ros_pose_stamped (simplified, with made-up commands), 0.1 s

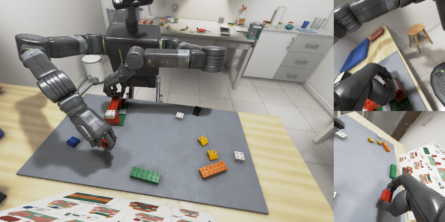R 642 -20 74, 0 0 -100, 49 87 0, 27, tips 15 26 124, 23 68 125, 6 68 125, -10 43 56, -22 42 51. L 368 -44 72, 0 -1 -100, -1 100 -1, 25, tips 14 -27 124, 22 -67 124, 4 -66 124, -10 -43 56, -22 -42 51. Base. Camera 965 172 525, -74 3 -68, -1 100 5
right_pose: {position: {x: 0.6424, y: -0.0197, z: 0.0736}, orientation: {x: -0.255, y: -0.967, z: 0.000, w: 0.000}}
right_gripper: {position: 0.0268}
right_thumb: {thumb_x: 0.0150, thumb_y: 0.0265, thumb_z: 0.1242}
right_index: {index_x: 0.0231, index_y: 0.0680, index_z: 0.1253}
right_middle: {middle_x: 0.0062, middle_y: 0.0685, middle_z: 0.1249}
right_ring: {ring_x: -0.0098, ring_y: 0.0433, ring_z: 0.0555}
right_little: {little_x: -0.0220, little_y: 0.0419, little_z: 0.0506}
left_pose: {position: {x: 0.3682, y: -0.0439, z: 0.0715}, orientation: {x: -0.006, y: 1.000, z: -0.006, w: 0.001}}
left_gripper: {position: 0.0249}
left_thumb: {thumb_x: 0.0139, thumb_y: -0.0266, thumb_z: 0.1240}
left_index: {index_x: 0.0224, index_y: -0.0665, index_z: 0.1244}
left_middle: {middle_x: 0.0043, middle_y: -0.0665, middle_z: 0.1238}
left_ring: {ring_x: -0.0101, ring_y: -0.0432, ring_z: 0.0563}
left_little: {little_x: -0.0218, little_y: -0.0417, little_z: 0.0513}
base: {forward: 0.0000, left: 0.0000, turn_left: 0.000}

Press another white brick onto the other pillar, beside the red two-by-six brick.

right_pose: {position: {x: 0.6431, y: -0.0200, z: 0.0732}, orientation: {x: -0.255, y: -0.967, z: 0.000, w: 0.001}}
right_gripper: {position: 0.0115}
right_thumb: {thumb_x: 0.0168, thumb_y: 0.0413, thumb_z: 0.1202}
right_index: {index_x: 0.0222, index_y: 0.0600, index_z: 0.1233}
right_middle: {middle_x: 0.0060, middle_y: 0.0625, middle_z: 0.1228}
right_ring: {ring_x: -0.0099, ring_y: 0.0436, ring_z: 0.0554}
right_little: {little_x: -0.0216, little_y: 0.0419, little_z: 0.0506}
left_pose: {position: {x: 0.3687, y: -0.0432, z: 0.0602}, orientation: {x: -0.006, y: 1.000, z: -0.003, w: -0.001}}
left_gripper: {position: 0.0099}
left_thumb: {thumb_x: 0.0202, thumb_y: -0.0686, thumb_z: 0.1043}
left_index: {index_x: 0.0206, index_y: -0.0462, index_z: 0.1169}
left_middle: {middle_x: 0.0048, middle_y: -0.0470, middle_z: 0.1153}
left_ring: {ring_x: -0.0102, ring_y: -0.0434, ring_z: 0.0561}
left_little: {little_x: -0.0213, little_y: -0.0414, little_z: 0.0516}
base: {forward: 0.0001, left: 0.0000, turn_left: 0.000}
